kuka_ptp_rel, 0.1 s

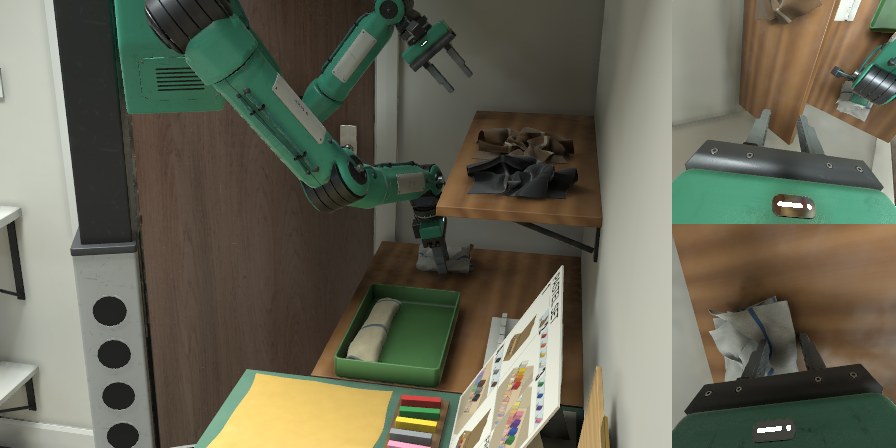R joints 36 -5 -64 53 19 -65 74, 598 91 825, 27 6 -96, -30 -94 -14, 46. L joints 31 9 -20 118 19 -100 -78, 626 121 1234, 63 -24 -74, -70 23 -68, 40. Torso joints 882. Base. Camera 113 -1744 1629, 12 93 -35, 99 -13 -1

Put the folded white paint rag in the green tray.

R: PTP_REL {A1 0.00, A2 -0.16, A3 0.02, A4 -0.58, A5 -0.01, A6 0.42, A7 -0.13}
